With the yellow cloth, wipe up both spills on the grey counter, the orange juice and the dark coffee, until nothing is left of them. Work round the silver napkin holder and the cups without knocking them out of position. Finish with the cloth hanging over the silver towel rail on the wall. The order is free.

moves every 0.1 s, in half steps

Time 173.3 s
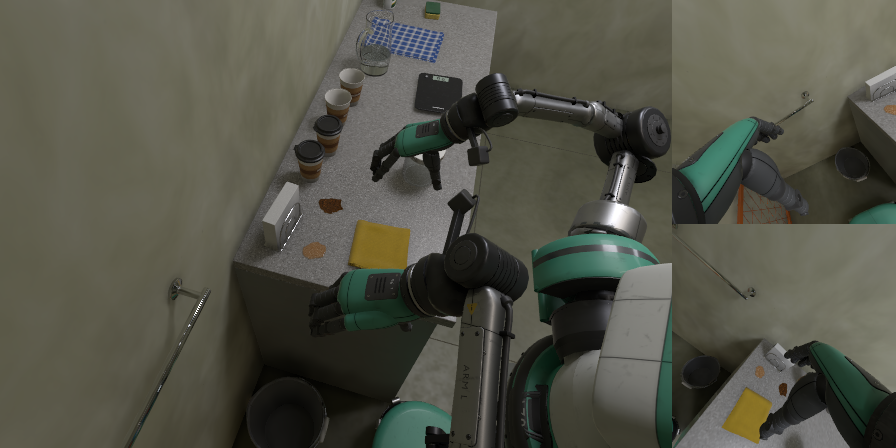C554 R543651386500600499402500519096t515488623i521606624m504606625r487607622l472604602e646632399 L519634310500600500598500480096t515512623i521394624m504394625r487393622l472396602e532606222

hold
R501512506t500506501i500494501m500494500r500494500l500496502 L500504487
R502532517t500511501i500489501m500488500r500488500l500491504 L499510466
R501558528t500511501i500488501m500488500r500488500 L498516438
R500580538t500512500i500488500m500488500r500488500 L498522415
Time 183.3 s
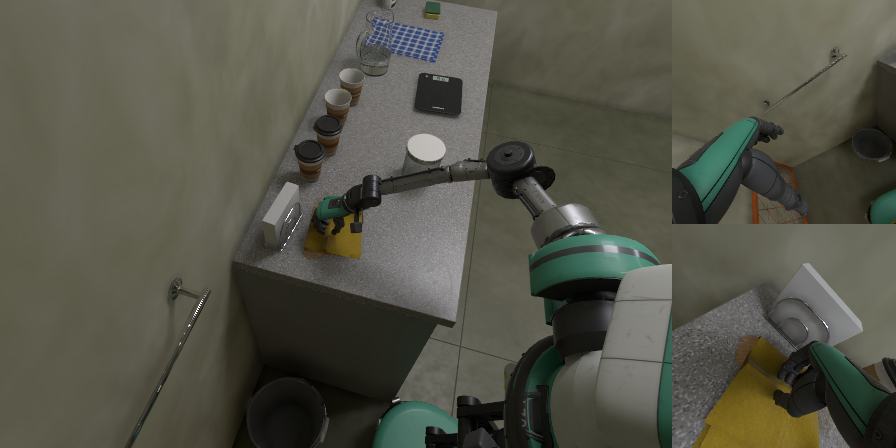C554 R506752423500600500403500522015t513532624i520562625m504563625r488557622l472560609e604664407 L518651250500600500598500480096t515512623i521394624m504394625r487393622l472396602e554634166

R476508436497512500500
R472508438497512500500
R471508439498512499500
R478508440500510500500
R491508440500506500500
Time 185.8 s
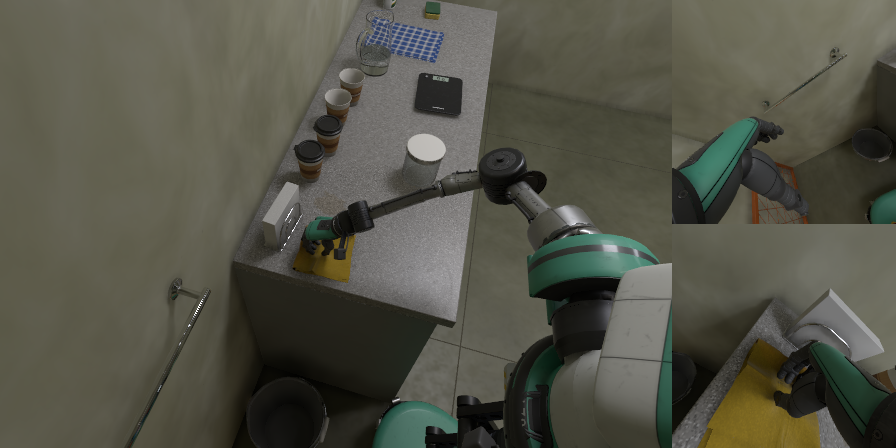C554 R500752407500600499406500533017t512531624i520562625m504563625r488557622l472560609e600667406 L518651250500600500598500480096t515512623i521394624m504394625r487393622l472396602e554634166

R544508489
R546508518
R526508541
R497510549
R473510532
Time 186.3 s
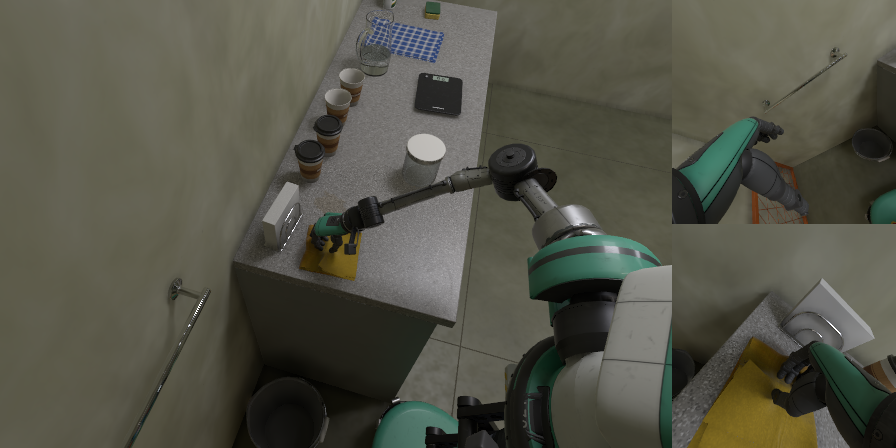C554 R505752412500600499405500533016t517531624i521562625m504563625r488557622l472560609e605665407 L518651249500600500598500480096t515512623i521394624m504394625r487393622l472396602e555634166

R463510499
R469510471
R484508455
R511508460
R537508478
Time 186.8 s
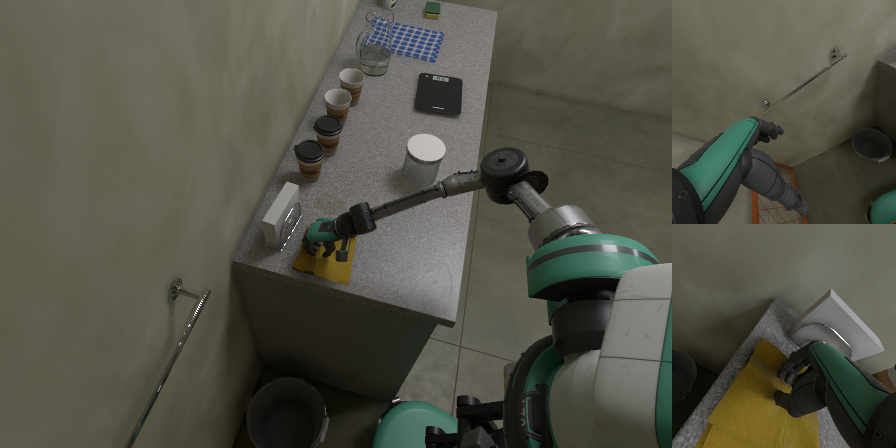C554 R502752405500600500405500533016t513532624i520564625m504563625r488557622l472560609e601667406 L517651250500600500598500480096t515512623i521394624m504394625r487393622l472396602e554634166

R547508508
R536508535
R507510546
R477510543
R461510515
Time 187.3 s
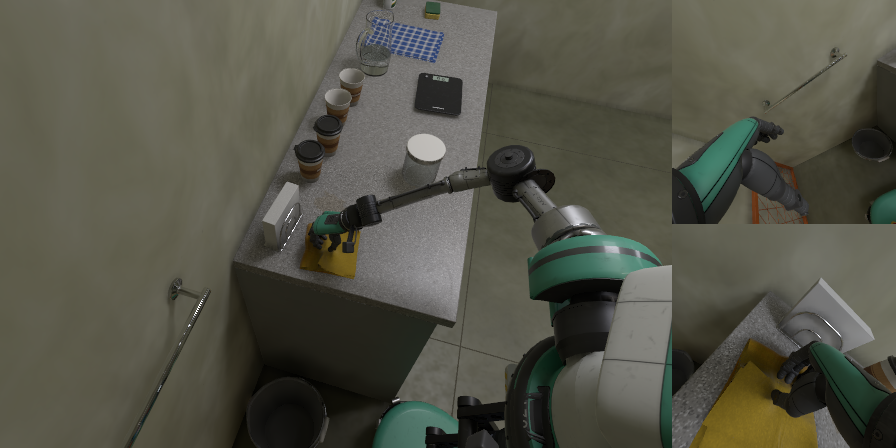C554 R504752412500600499405500533017t516530625i521562625m504563625r488557622l472560609e604666406 L518651249500600500598500480096t515512623i521394624m504394625r487393622l472396602e555634166

R462510480
R482510458
R507508452
R534508460
R554508476
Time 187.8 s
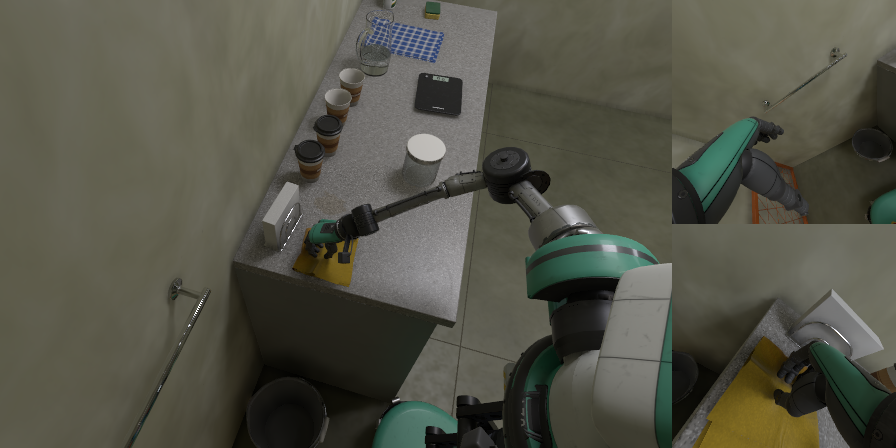C554 R504752404500600500405500533015t514533624i520564625m504563625r488557622l472560609e603667406 L517651250500600500598500480096t515512623i521394624m504394625r487393622l472396602e554634166

R567508489
R572508495
R572508495
R571510497
R571510497
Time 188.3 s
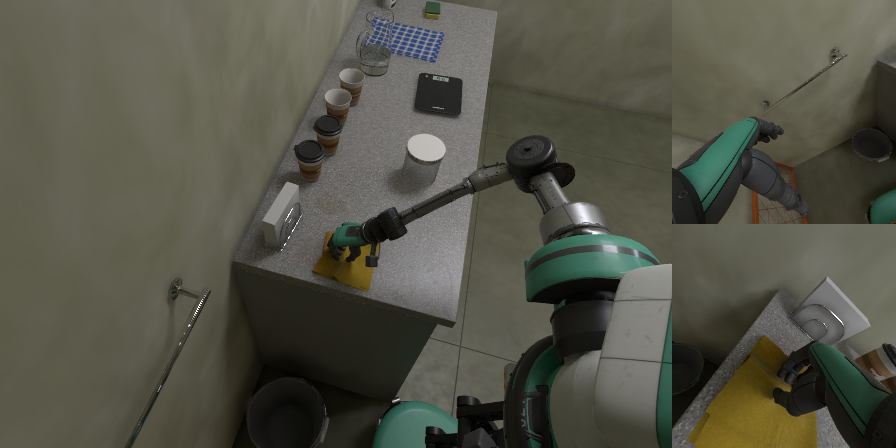C554 R519752403499600500405499533015t516534624i521565625m504563625r488557622l472560609e614660408 L518651250500600500598500480096t515512623i521394624m504394625r487393622l472396602e554634166

R572510495
R565510498
R552510498
R536510500
hold
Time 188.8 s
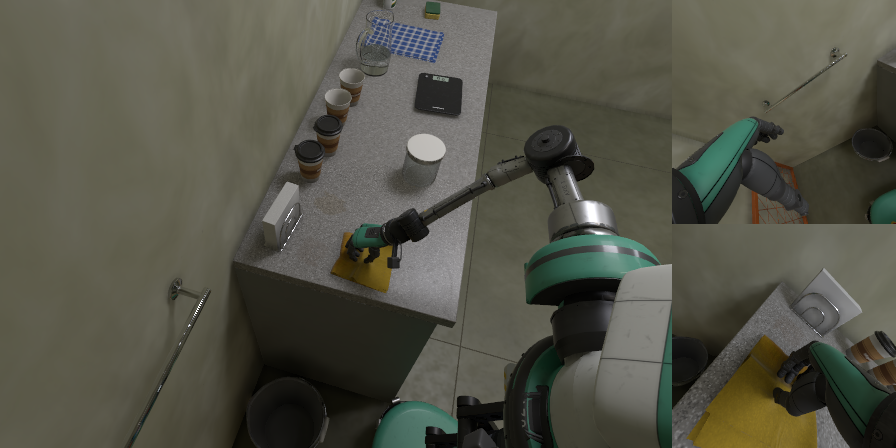C554 R531752403499600500405499533015t516534624i521565625m504563625r488557622l472560609e621653408 L518651250500600500598500480096t515512623i521394624m504394625r487393622l472396602e554634166

R510510500
hold
hold
Rt500499500i500497500m500499500
Rt500506498i500493498m500497499
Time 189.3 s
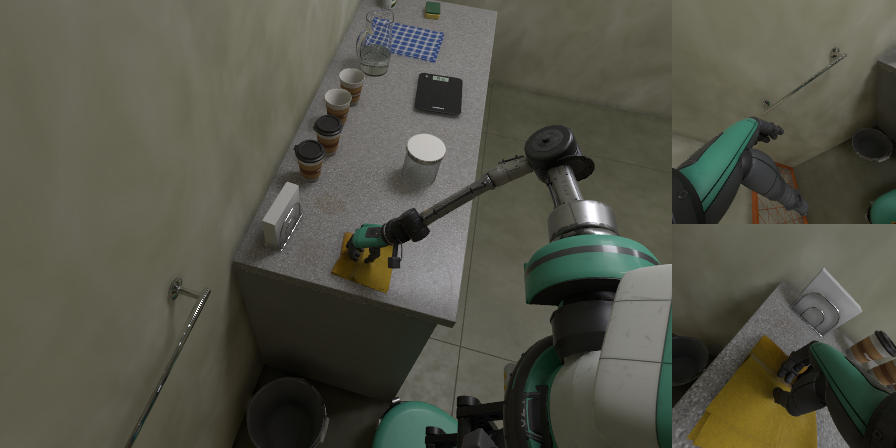C554 R531752402499600500405499533014t516534623i521565626m504563625r488557622l472560609e622653408 L518651250500600500598500480096t515512623i521394624m504394625r487393622l472396602e554634166

Rt501513495i500489497m500495498
Rt501517494i500487496m500494498l500499500
hold
hold
Rm500497500r500499500
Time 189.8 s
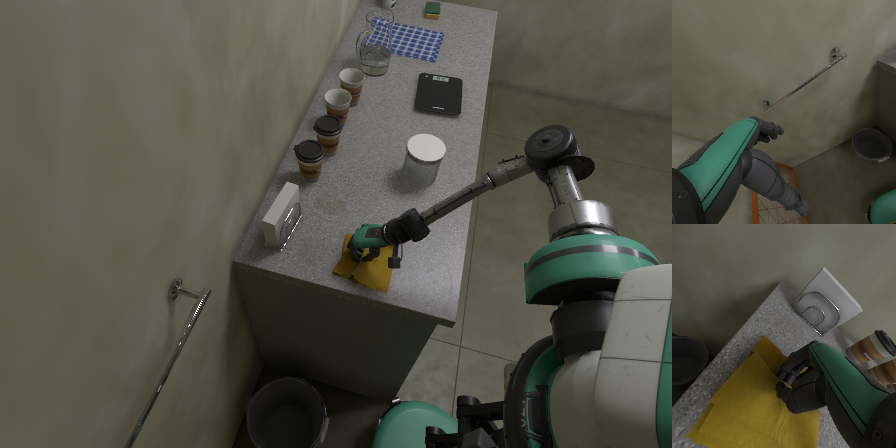C554 R531752403499600500405499533001t516543621i521560624m504560624r488558622l472559609e622653408 L518651250500600500598500480096t515512623i521394624m504394625r487393622l472396602e554634166

Rl500499500
Rt501510496i499491497m500496499
R500500500500500500500r500498500
R500496500
R500490500498500499500i500491497l500499500
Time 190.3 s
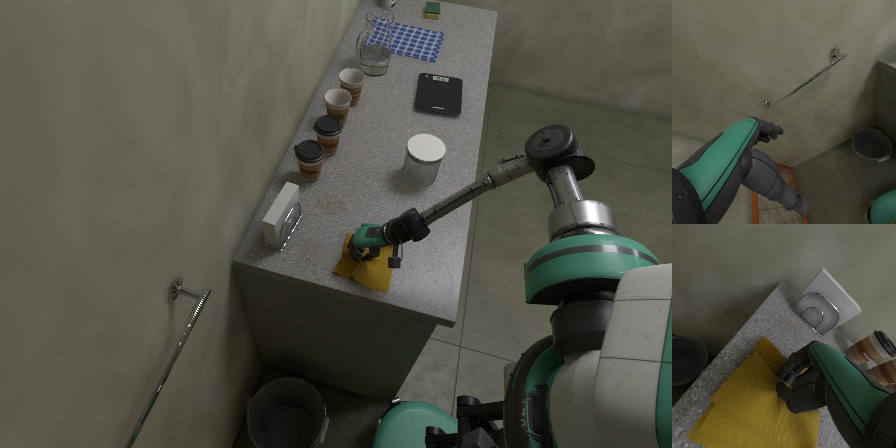C554 R531752403499600500405499533001t515544621i520559624m504559624r487556622l472558609e622653408 L517651250500600500598500480096t515512623i521394624m504394625r487393622l472396602e554634166

R496470502
R489442504i500490497
R484422505m500496499
R482418506
R479416504500500503500t501511496r500499500
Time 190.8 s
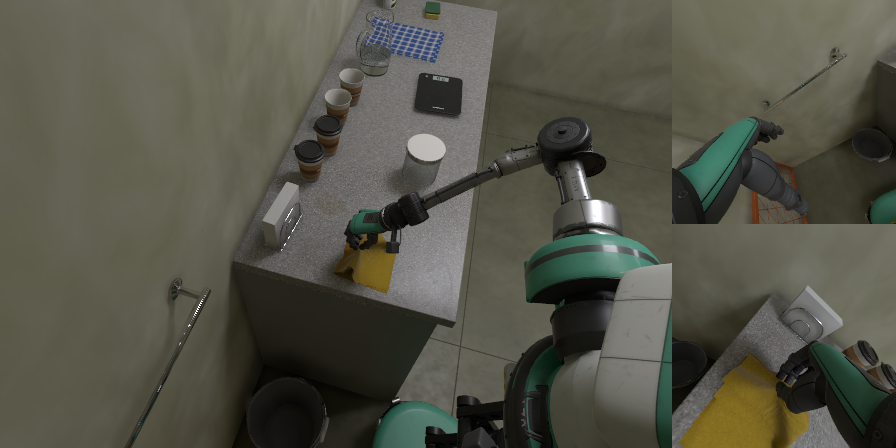C554 R528736404500600500405500532000t516543621i521559625m504559624r487556622l472557609e625648408 L518651250500600500598500480096t515512623i521394624m504394625r487393622l472396602e554634166

R476414502501500506500i499490497m501495499l500499500
R471412498503498510500
R468410493503496515500t502512495r500498499l501498500
R466408489507494521500i500489496m500495498
R464406485507494523500
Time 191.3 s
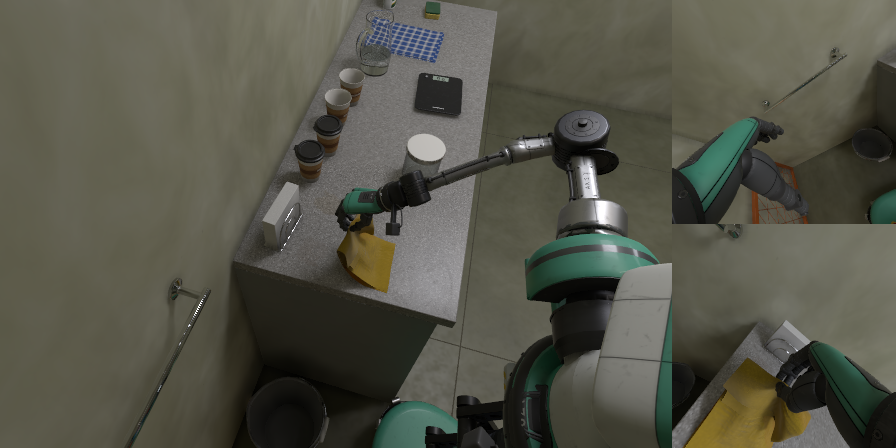C554 R520713402487599503405487529000t516543621i521559625m504558625r487554621l473556609e629642407 L517651250500600500598500480096t515512623i521394624m504394625r487393622l472396602e554634166

R464406482508494526500r500499500l500499500
R461406482506494528500t501513495
R459408481506492528500
R461408482506492528500i499488496
R461408482508492529500r500499500
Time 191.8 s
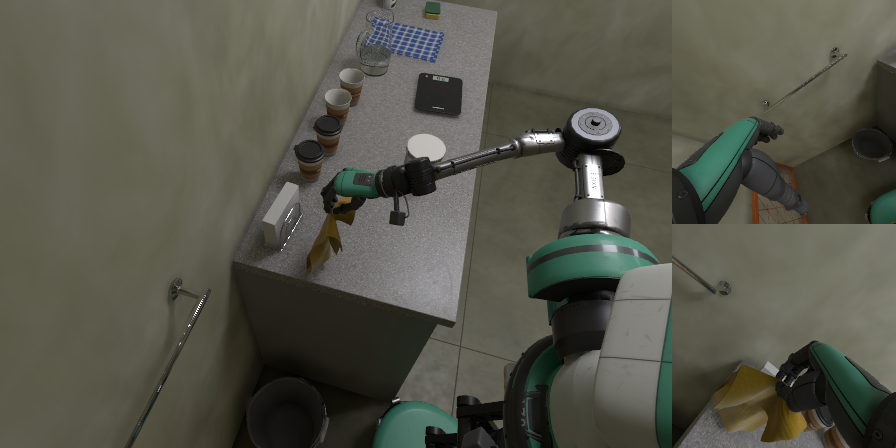C554 R510692398466594507409466523000t516544622i521559625m504558625r487554622l473555609e631640406 L518651250500600500598500480096t515512623i521394624m504394625r487393622l472396602e554634166

R461408482508494529500m500494498
R465422483507494523500
R474440488504496518500t501513495r500499500
R485464493503498512500l500499500
Ri499487495r500499500
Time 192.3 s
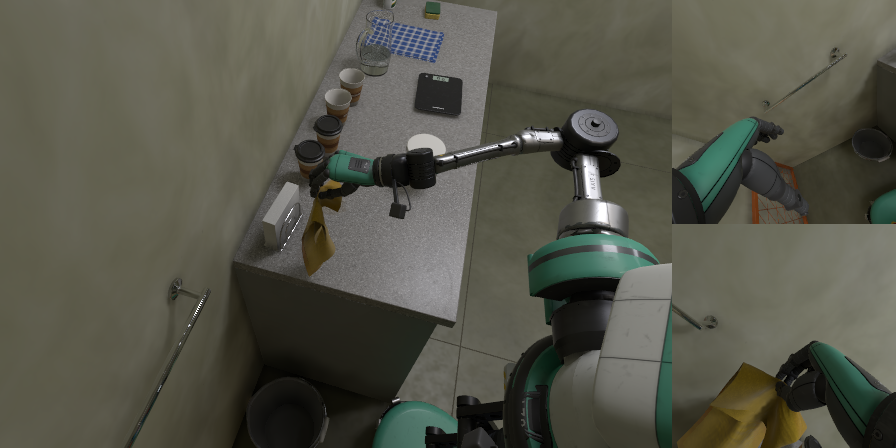C554 R502673395449585510416448517000t516544622i521559626m504557626r487553622l472554609e630641407 L517651250500600500598500480096t515512623i521394624m504394625r487393622l472396602e554634166

Rt501514494m501494497
hold
hold
hold
hold
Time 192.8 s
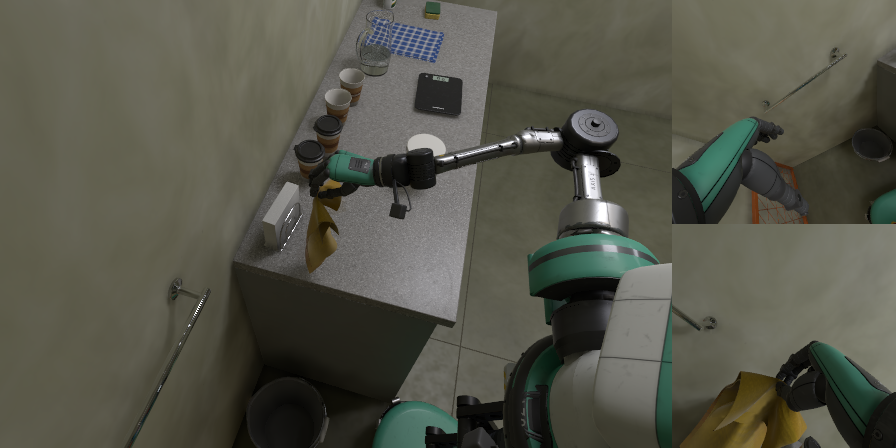C554 R502674395449585510417448517000t516544622i520559626m504557625r487552622l472554609e630641407 L518651250500600500598500480096t515512623i521394624m504394625r487393622l472396602e554634166

hold
hold
hold
hold
hold
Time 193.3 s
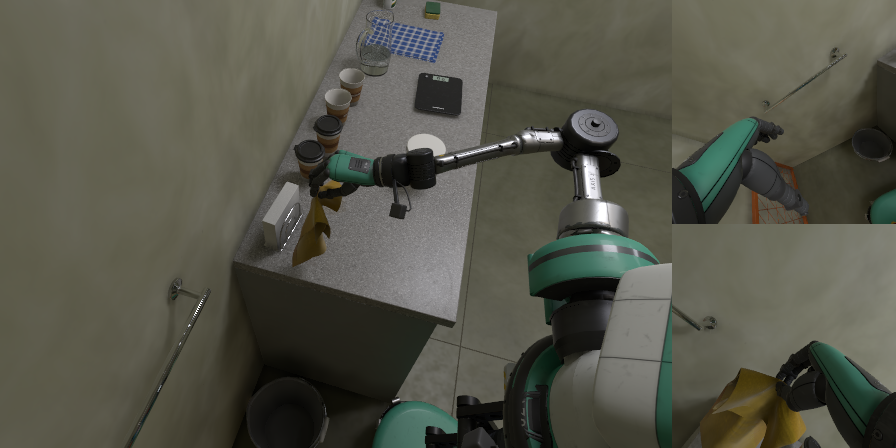C554 R502674395449585510417448517000t516544622i520559626m504557625r487552622l472554609e630641407 L518651250500600500598500480096t515512623i521394624m504394625r487393622l472396602e554634166

hold
hold
hold
hold
hold
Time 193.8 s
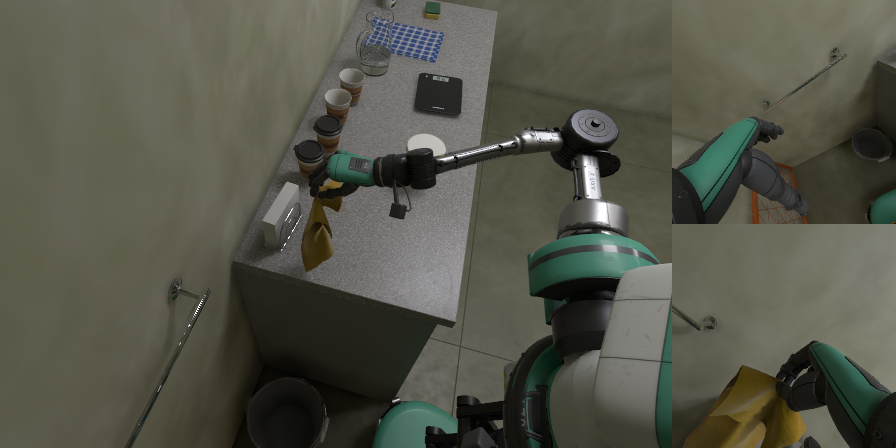C554 R502674395449585510417448517000t516544622i520559626m504557625r487552622l472554609e630641407 L518651250500600500598500480096t515512623i521394624m504394625r487393622l472396602e554634166

hold
hold
hold
hold
hold
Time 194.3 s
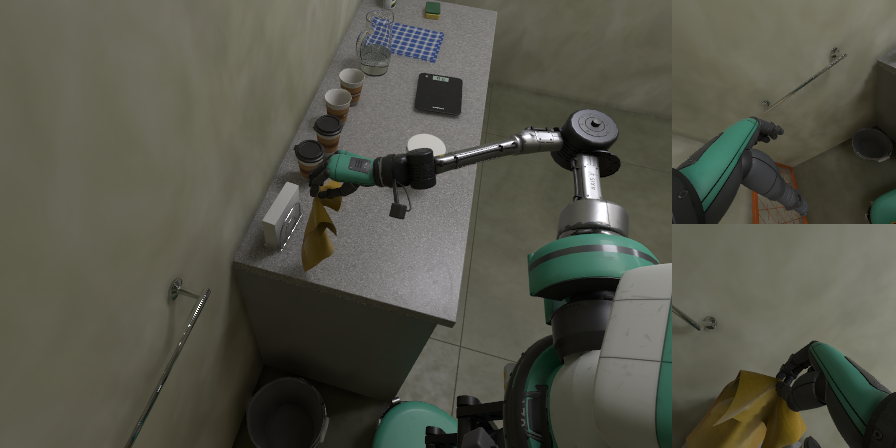C554 R502674395449585510417448517000t516544622i520559626m504557625r487552622l472554609e630641407 L518651250500600500598500480096t515512623i521394624m504394625r487393622l472396602e554634166

hold
hold
hold
hold
hold
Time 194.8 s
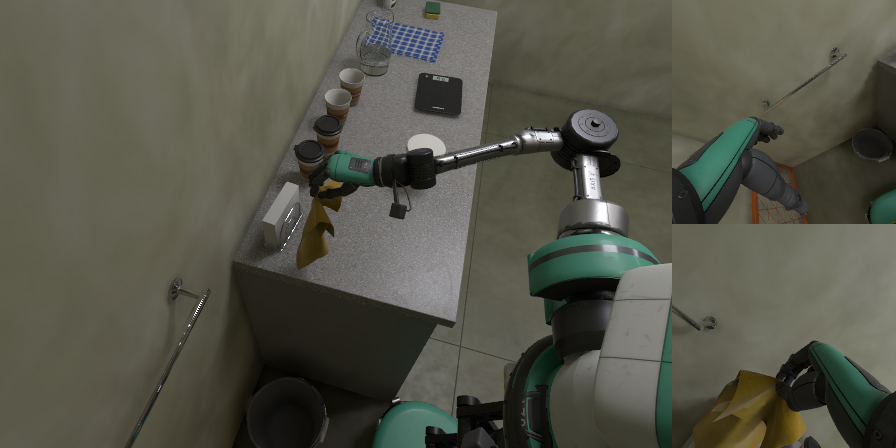C554 R502674395449585510417448517000t516544622i520559626m504557625r487552622l472554609e630641407 L518651250500600500598500480096t515512623i521394624m504394625r487393622l472396602e554634166

hold
hold
hold
hold
hold
